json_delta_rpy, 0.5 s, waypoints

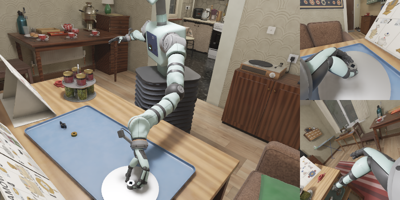R 274 -444 224, 72 63 -29, 63 -77 -11, 81, tips 13 -10 103, 18 89 104, 3 90 105. L 461 790 26, 59 32 -74, 48 -88 0, 21, tips 13 -23 104, 18 -57 105, 4 -57 105. Base. Camera 617 1276 607, -34 -82 -45, -94 34 8

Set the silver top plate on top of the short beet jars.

{"right": {"position": {"x": 0.1, "y": 0.3, "z": 0.1}, "rotation": {"roll": 0.0, "pitch": -0.1, "yaw": 0.0}}, "left": {"position": {"x": 2.9, "y": -12.0, "z": 13.4}, "rotation": {"roll": -0.1, "pitch": 0.2, "yaw": -1.4}, "grip": 0.06, "thumb": {"thumb_x": 1.0, "thumb_y": -15.4, "thumb_z": -4.2}, "index": {"index_x": 0.1, "index_y": 10.1, "index_z": -2.2}, "middle": {"middle_x": -0.2, "middle_y": 5.4, "middle_z": -1.8}}}
